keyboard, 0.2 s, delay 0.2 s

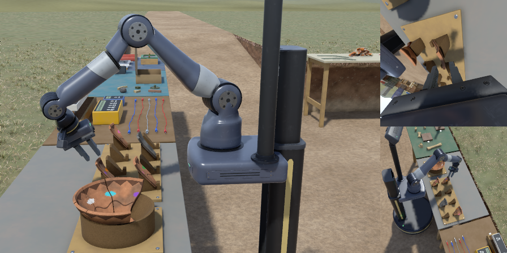R -327 489 1317, 39 84 38, -89 44 -7, 30. Base. Camera 623, 0 29 96, 100 0 0

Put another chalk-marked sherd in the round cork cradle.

> d7 f14 w1
